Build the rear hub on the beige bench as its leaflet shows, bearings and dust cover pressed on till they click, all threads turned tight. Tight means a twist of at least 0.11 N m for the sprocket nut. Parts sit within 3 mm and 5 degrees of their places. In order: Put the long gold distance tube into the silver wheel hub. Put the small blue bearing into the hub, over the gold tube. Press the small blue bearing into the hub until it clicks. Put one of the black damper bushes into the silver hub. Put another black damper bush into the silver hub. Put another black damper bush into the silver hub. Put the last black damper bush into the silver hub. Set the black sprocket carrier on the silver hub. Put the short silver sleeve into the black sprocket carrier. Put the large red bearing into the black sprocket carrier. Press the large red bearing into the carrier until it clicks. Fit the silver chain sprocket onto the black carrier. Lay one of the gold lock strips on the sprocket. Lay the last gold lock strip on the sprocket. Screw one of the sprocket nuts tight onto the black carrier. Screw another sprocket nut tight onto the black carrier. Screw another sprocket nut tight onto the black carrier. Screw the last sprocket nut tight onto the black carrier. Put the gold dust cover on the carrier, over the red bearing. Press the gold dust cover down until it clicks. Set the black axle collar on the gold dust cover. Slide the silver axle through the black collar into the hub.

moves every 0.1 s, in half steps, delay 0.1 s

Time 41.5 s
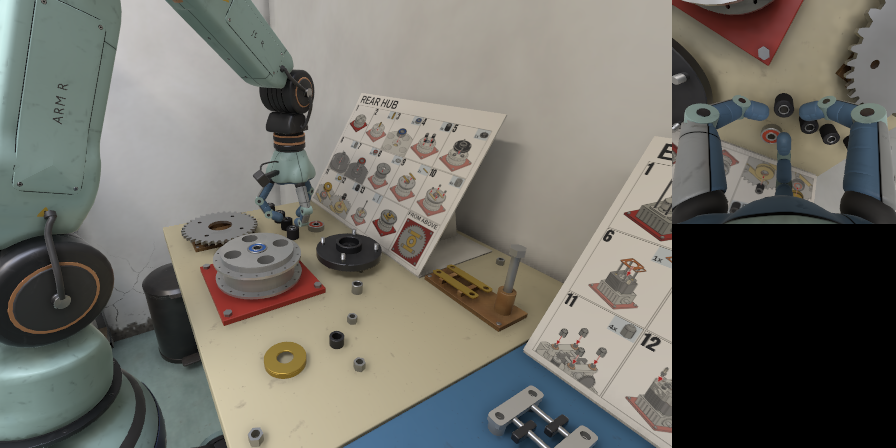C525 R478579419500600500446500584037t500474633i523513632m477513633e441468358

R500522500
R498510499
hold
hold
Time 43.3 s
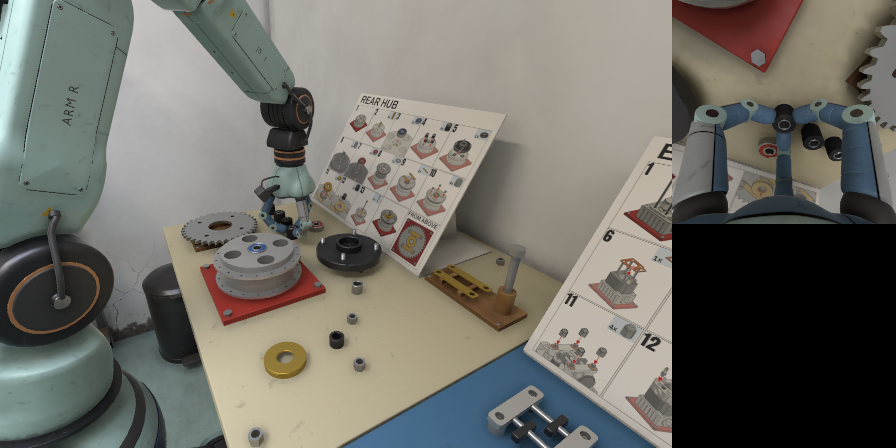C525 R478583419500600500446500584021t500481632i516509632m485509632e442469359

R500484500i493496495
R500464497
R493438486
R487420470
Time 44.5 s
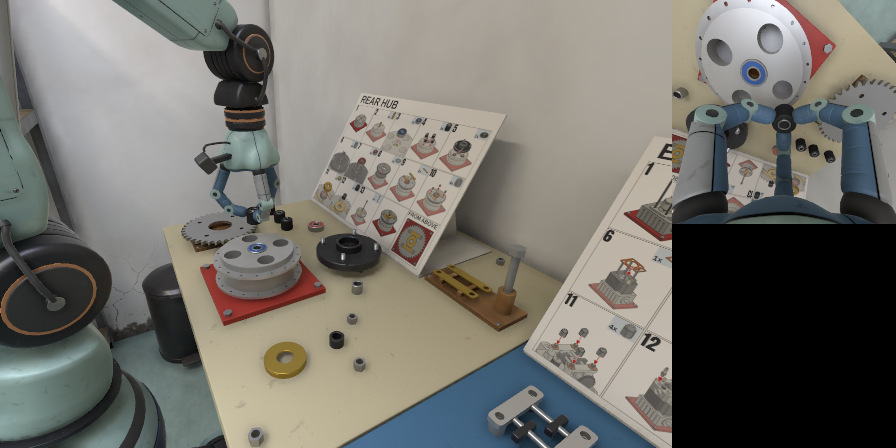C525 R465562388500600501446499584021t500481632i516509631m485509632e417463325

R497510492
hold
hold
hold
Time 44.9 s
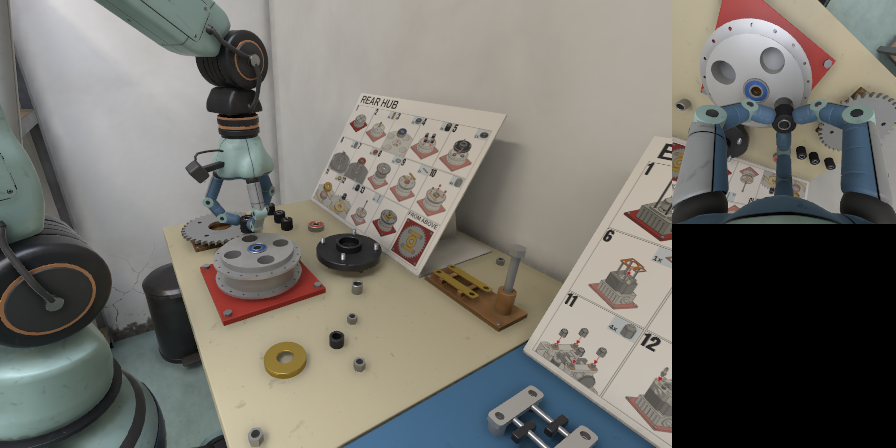C525 R464564386500600500446500584021t500481632i516509631m485509632e417463325

hold
R500502500
R500504497
R500508497
R501510498i493495496m507495495
R500510500
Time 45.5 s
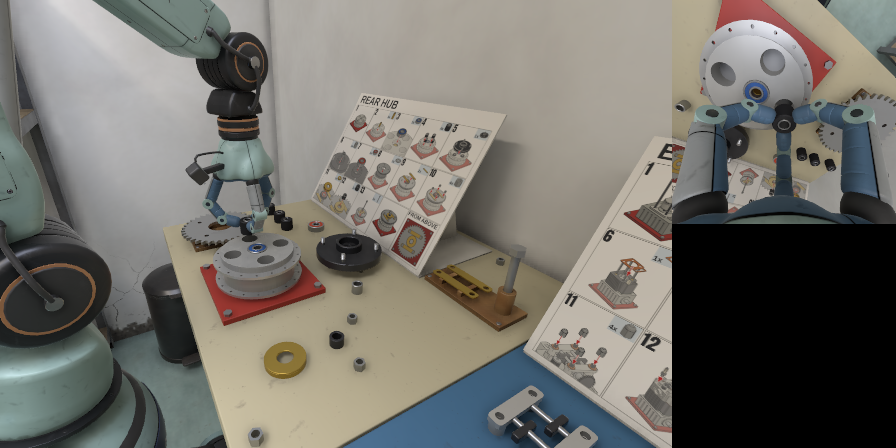C525 R464565386500600500446500584021t500481632i516509631m485509632e417462326

R500510500
R500510500
R500508500
R500508500
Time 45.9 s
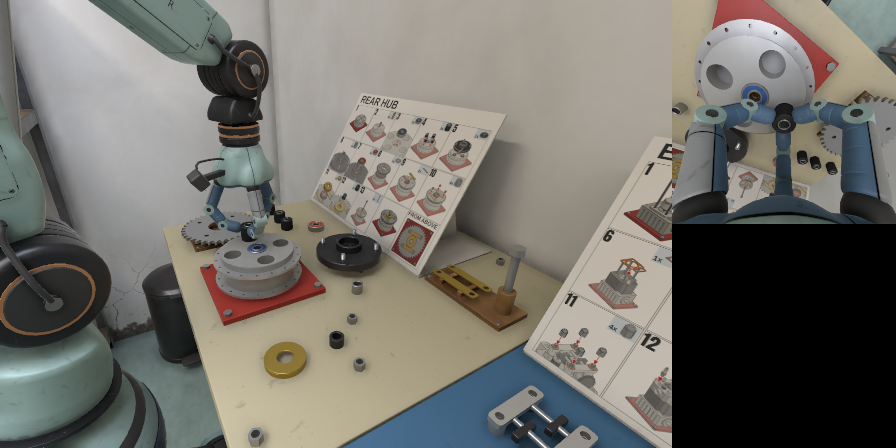C525 R464567386500600500446500584021t500481632i517509631m484508632e418462327

R500508500
R500508500
R500510500
R498512499
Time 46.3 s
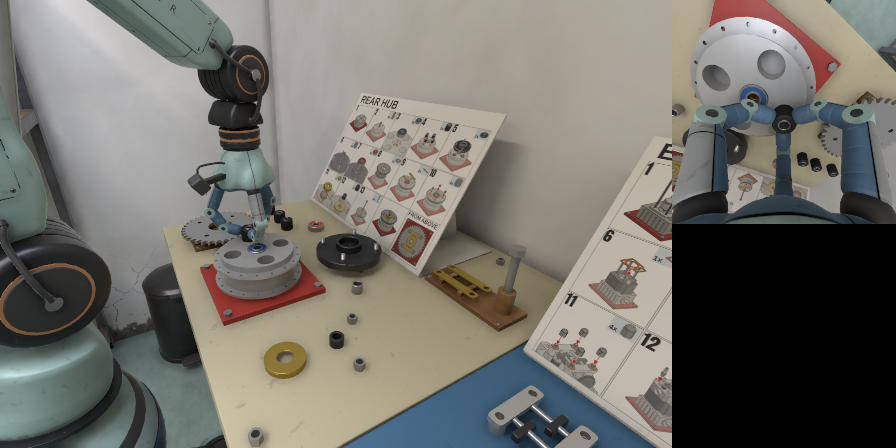C525 R464568386500600500446500584021t500482631i516509631m484508631e418462327

R500498500
hold
hold
hold
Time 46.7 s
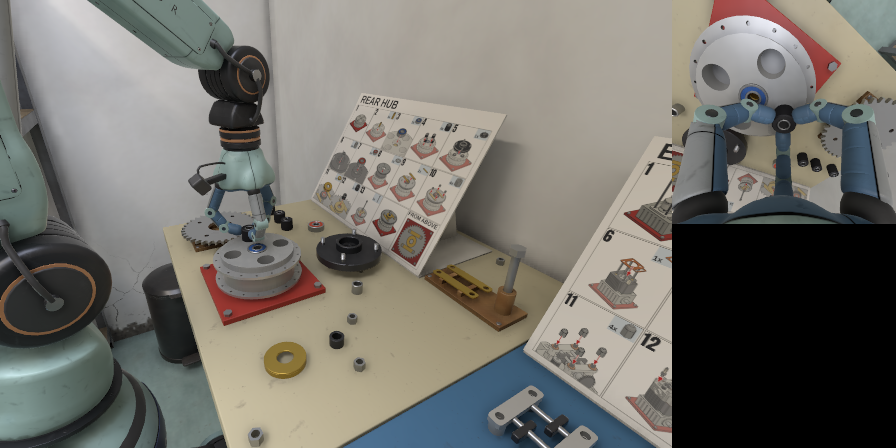C525 R464568386500600500446500584021t500481632i516509631m484508631e418462327

hold
hold
R500500497t500504498i496496497m506498497
Rt500501499i499499499m502499499
Rt500499500i501501500m499500500
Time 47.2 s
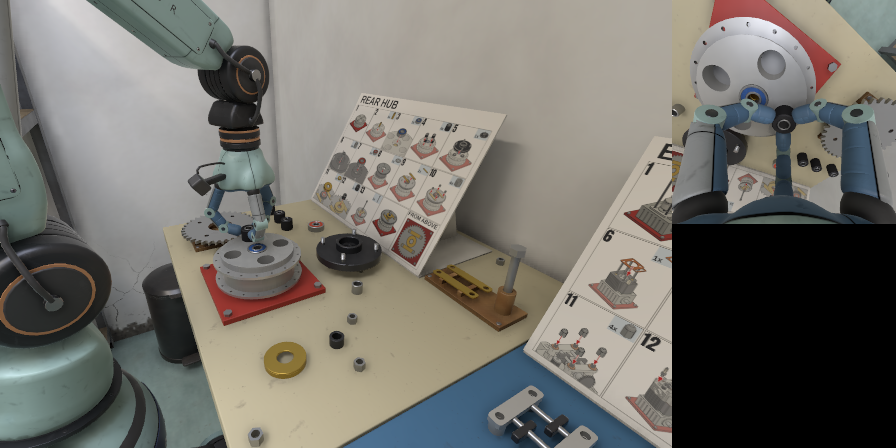C525 R464568386500600500446500584022t500481632i517509631m484508631e418462327

Rt500496500i502502500m497501500
Ri503501500m497501500
Ri502501500m498501500
Rt500499500m498502500
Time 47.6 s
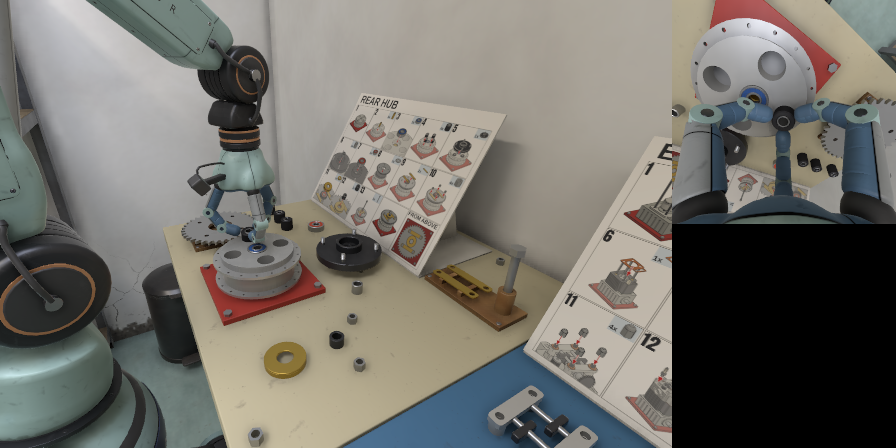C525 R464568386500600500446500584029t500477632i520511632m481510632e418462327

Ri501501501m498502501
hold
Rt500499501
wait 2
R500496500m500501500
R500492500
R499490502
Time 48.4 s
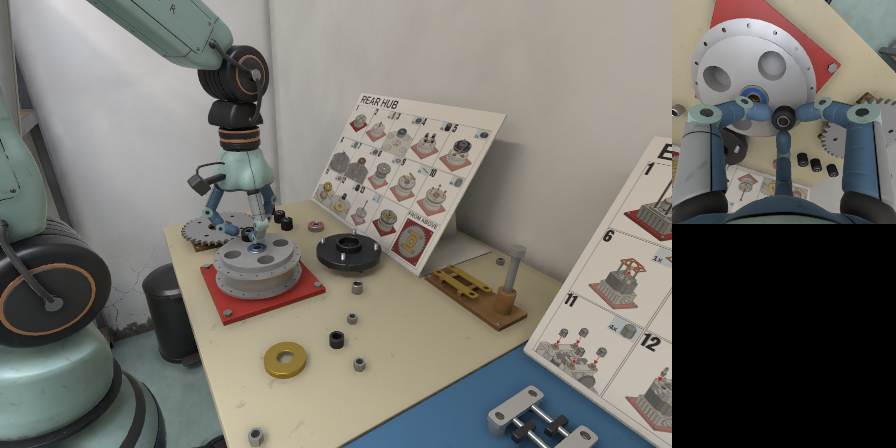C525 R464568386500600500446500584032t500476633i520511632m479512633e418462327

R499490502
R500492500
hold
hold
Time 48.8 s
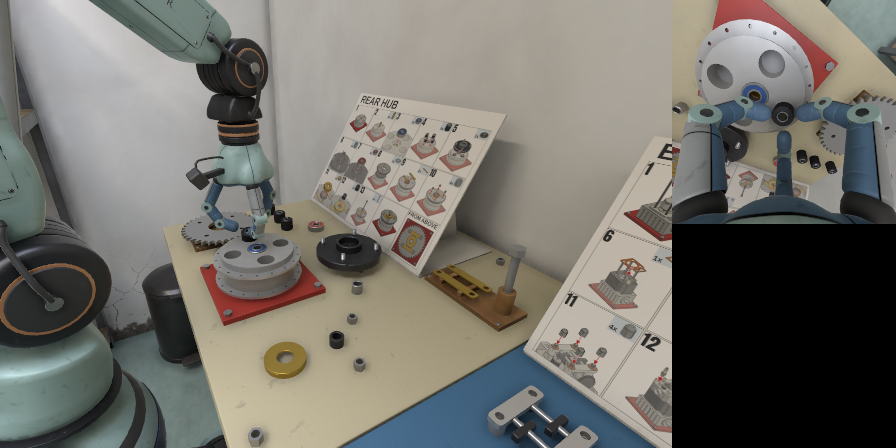C525 R464566386500600500446500584032t500476633i520511632m479512633e417462326

hold
R500498500
R500494500
R500494500
R502496501
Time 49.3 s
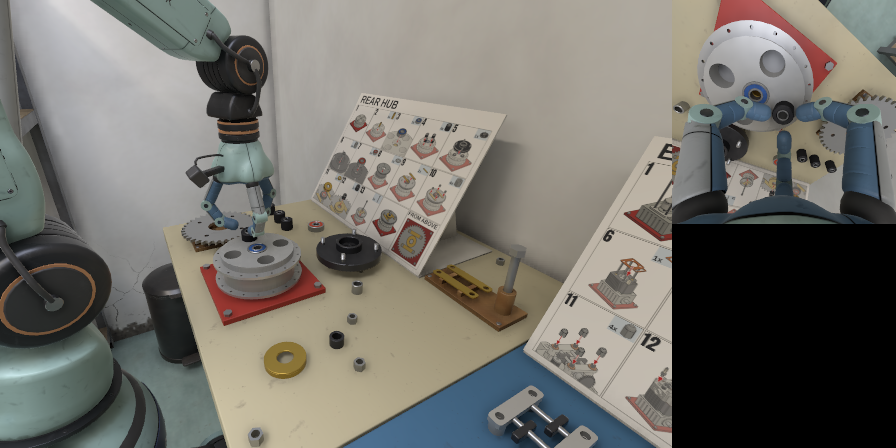C525 R464565386500600500446500584032t500476633i520511632m479512633e417463326

hold
hold
hold
Rt500511500i491495500m509495500
Rt500506497i493497496m507496496
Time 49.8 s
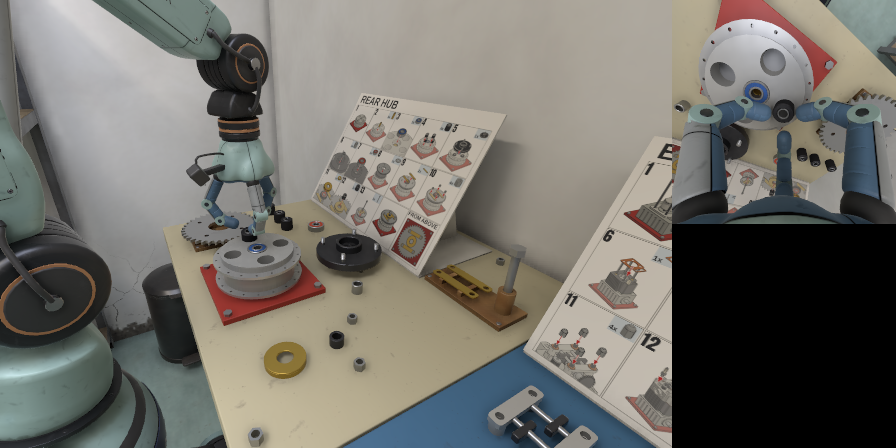C525 R464565386500600500446500584028t500478633i519511633m481511633e417462326

Rt500503500i497499500m503498500
Rt500503500i497498500m504498500
Rt500502501i498499502m502499502
Rt500503500i497498501m503498501
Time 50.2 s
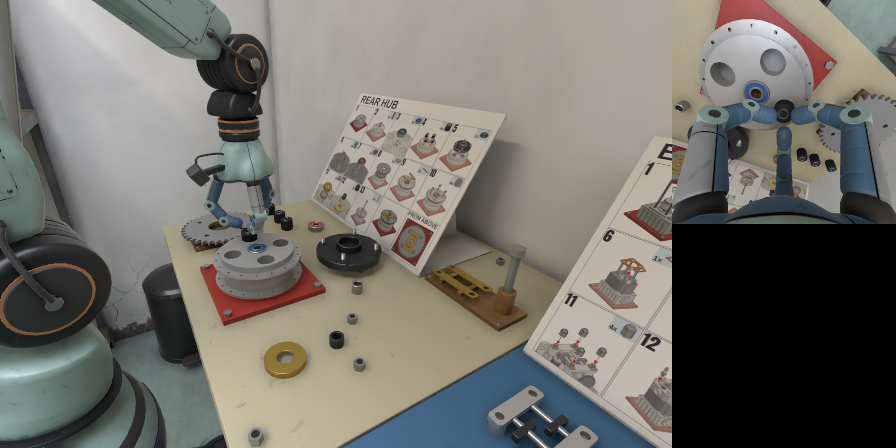C525 R464565386500600500446500584015t500484633i513508632m487508632e417462326

Rt500504497i494496496m506496496
Rt500511493i486492489m514491489
R500502500t500502499i497498498m503498498
R500506500t500498503i504503504m496503504
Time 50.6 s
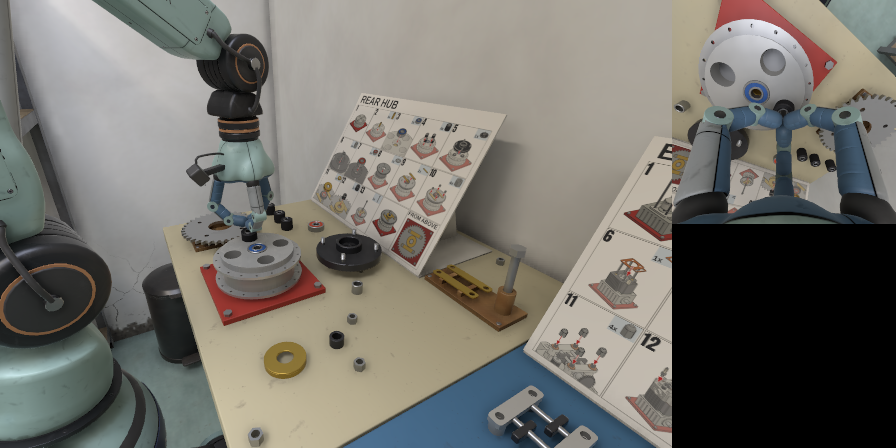C525 R464565386500600500446500584000t500491629i506503628m494503628e417462326

R500508500t500496504
R500510500
R500510500m498501501
R500510500
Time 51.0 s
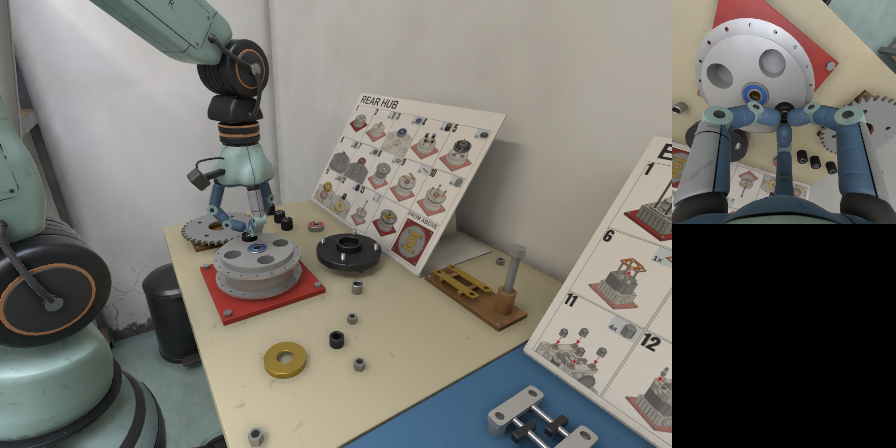C525 R464567386500600500446500584010t500487633i511507632m489507632e418462327

R500510500
R498512499
R498512499
R500510500
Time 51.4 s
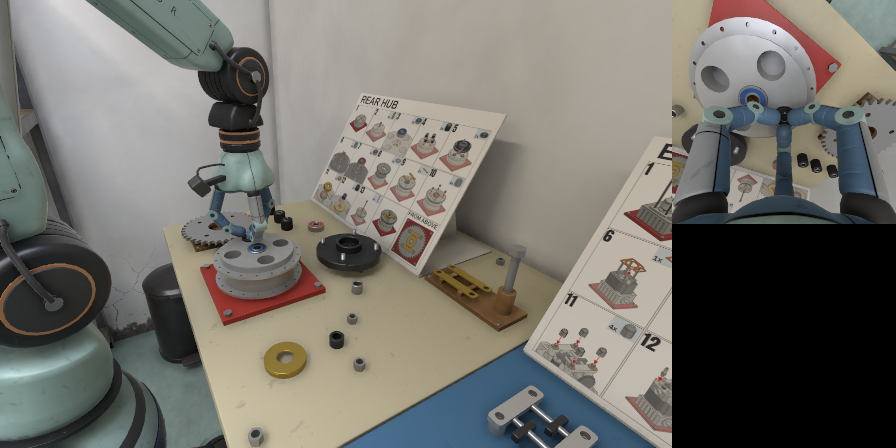C525 R464570386500600500446500584011t500487632i511507632m489507632e418462328

hold
R500500500
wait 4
Rm499500501
hold
R500496500
R500490500t500499501
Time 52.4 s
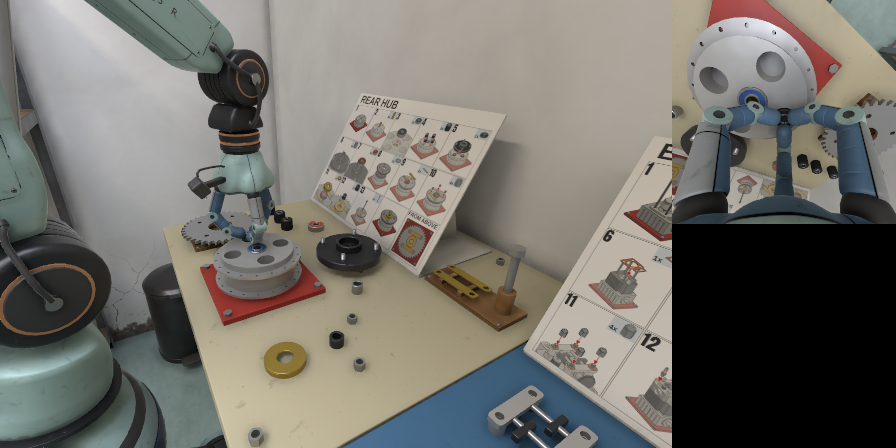C525 R464569386500600500446500584011t500487633i511507632m488507633e418462327

R500490500
hold
Rt500500499
Rm500500499
Rt500498499i502501500m498501499
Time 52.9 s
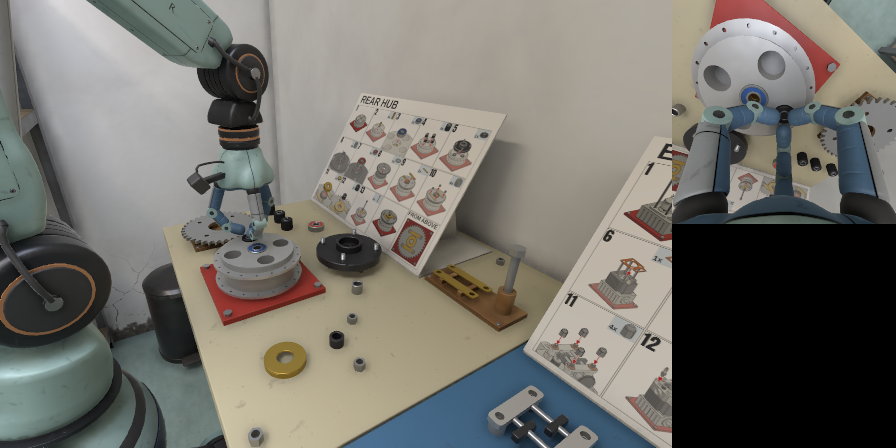C525 R464568386500600500446500584011t500486632i511507632m488507633e418462327

R500490500t500487501i512506500m489507500
R500476503i511506500
R499472526500506500500t500491500
R497478558500514500500
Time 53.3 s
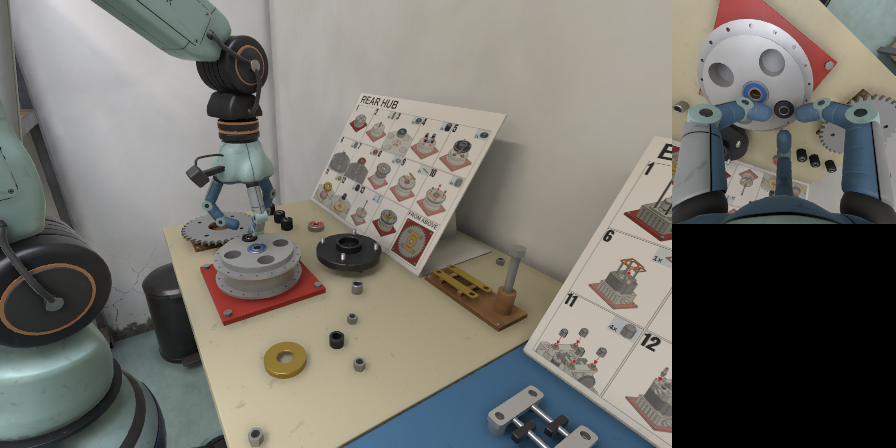C525 R464564388500600500447500585035t500474633i521512632m478513633e418462326

R495490585500524500500
R493504603500532500500
R492516607500534500500
R492522607502536501500
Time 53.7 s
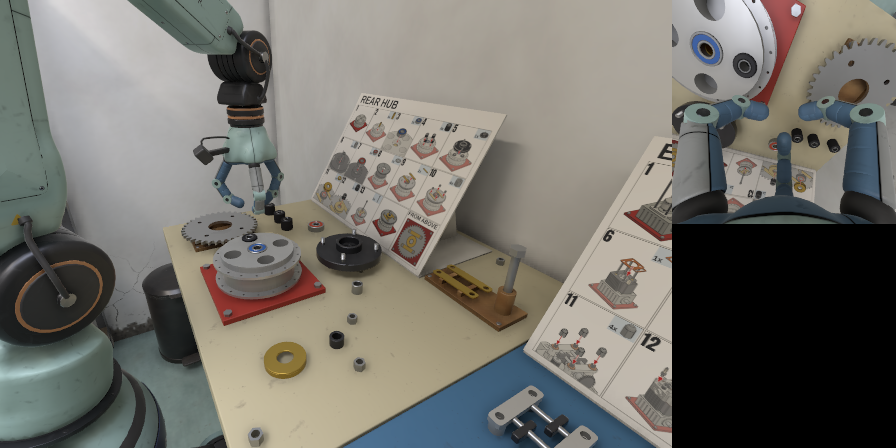C525 R463564408500600499466501594037t500473632i523513633m477514633e430463339

R492524610503538500500
R493524608503538500500
R493522605503536500500
R493522600503532500500
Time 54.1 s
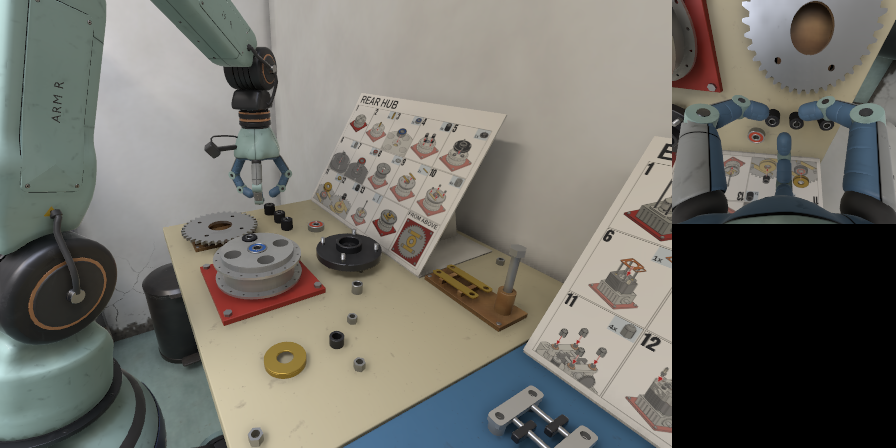C525 R461569432500600499494501600037t500473633i523513633m477514633e438467358

R494520590503526500500
R497518574502518501500
R499512550
R498508530501502498500
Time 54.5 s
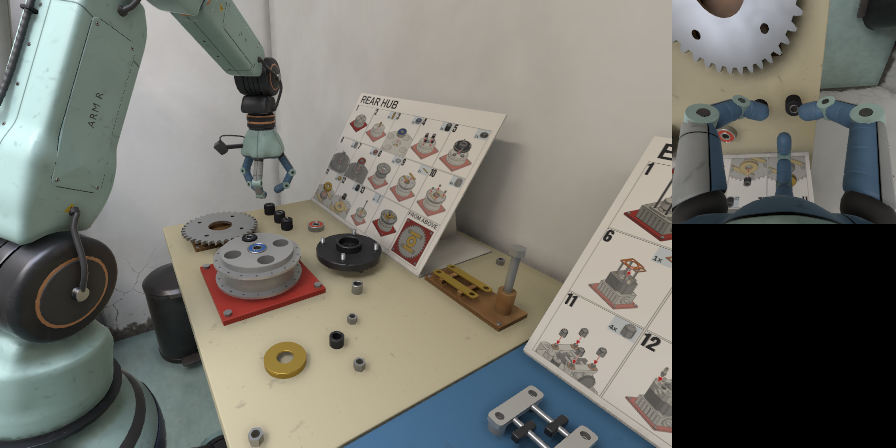C525 R460572448499600499508501600037t500473633i523513633m477514633e441473372

R498504517
hold
hold
hold
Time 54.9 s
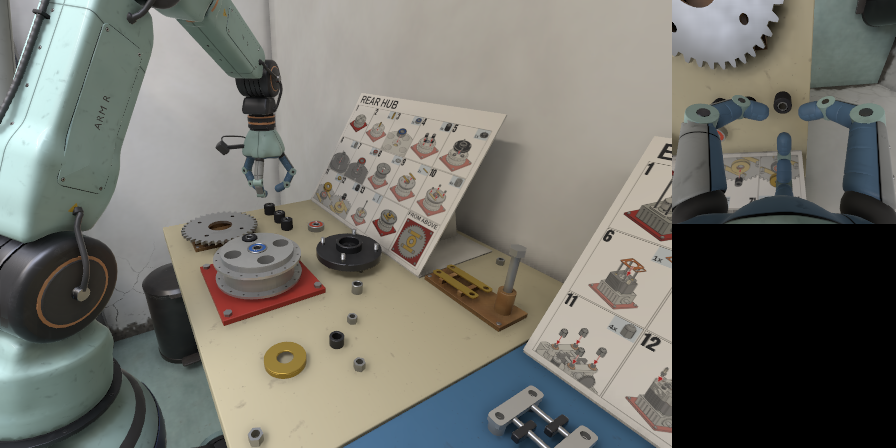C525 R460573450500600500508500600037t500473633i523513633m477514633e441474374

R504510501
R507524504502500501500
R505538504
R502546501
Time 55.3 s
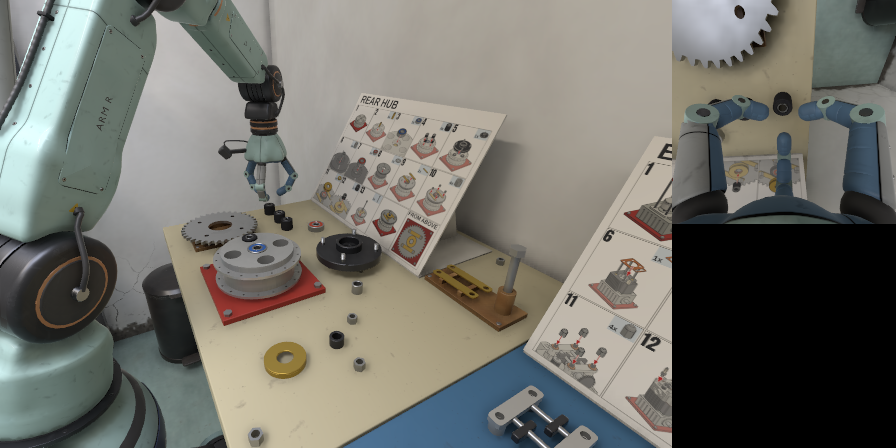C525 R461577451500600500508500600037t500473633i523513633m477514633e442475376

R500538500
R500524500
R500510500
hold
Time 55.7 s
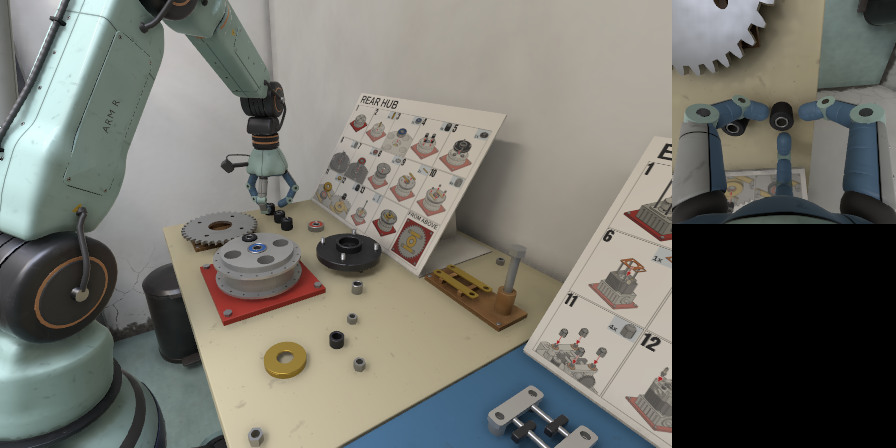C525 R461583451500600500508500600037t500473633i523513633m477514633e442477378

R500500500
hold
Rt500506500i496498500m505497500
hold
Ri496498500
Rt500503500i496498500m505497500
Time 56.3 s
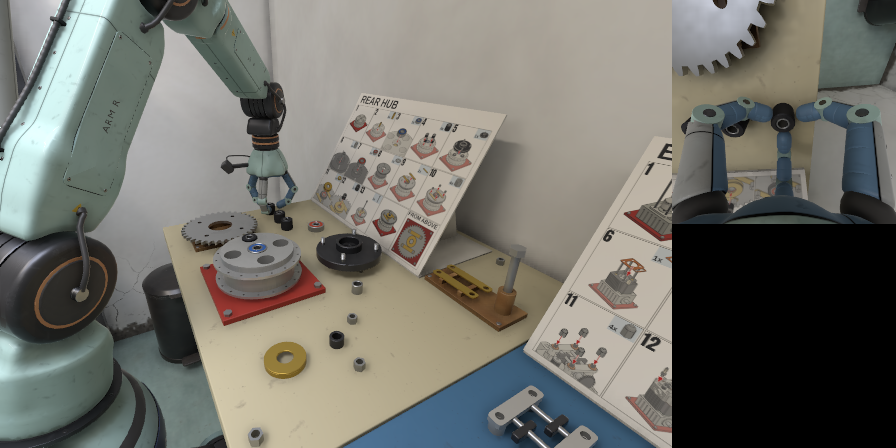C525 R461583451500600500508500600028t500479633i519511633m481511633e442477378

Rt500503500i496497500m505497500
Ri496497500m505497500
Rt500499499i499499499m501499499
Rt500502498i496498497m504498497
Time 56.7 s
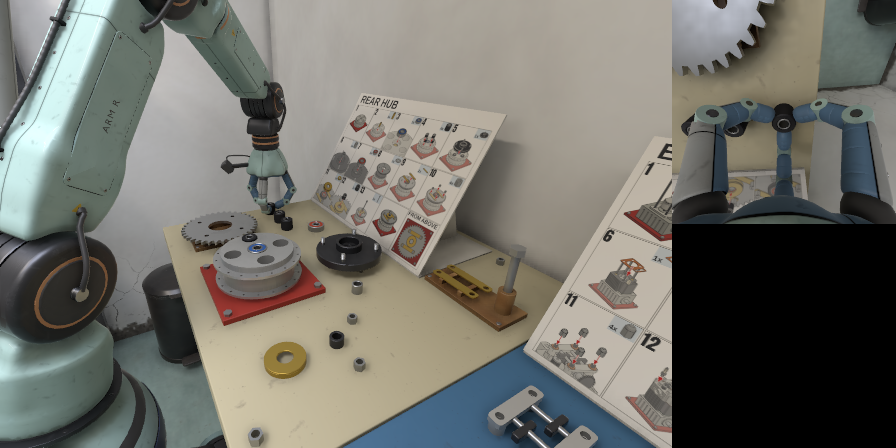C525 R461583451500600500508500600023t500480633i517510633m484509634e442477378

Rt500505497i493496495m507496495
Rt500507496i491495494m509495493
Rt500506497m508495494
hold
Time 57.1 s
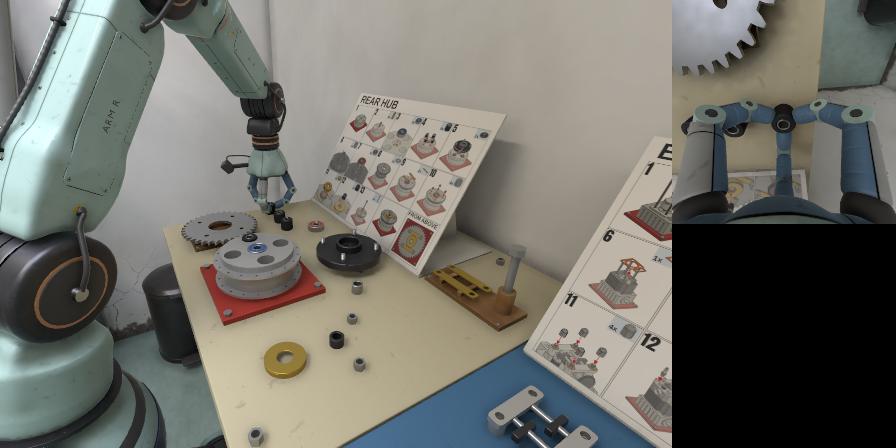C525 R461583451500600500508500600021t500481632i516509632m485508632e442477378

hold
R500486500m508496495
R501470496
R505452476
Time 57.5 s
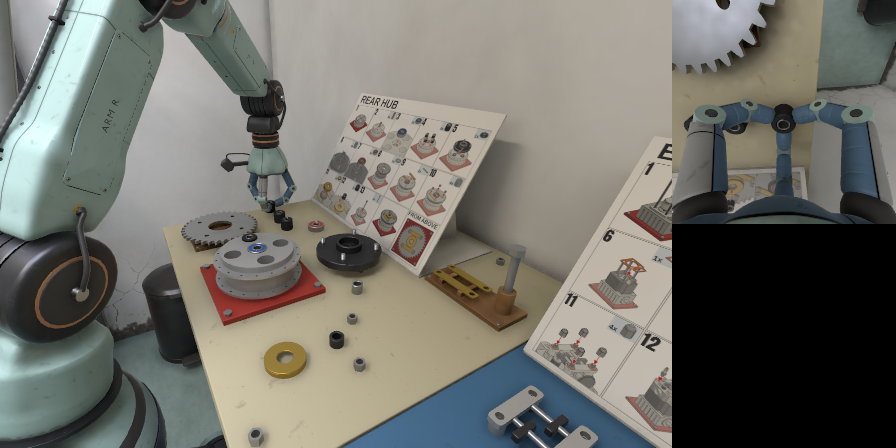C525 R461580450500600500508500600021t500481632i516509632m485508632e442476377

R512442452
R519448426
R523458409
R524470402
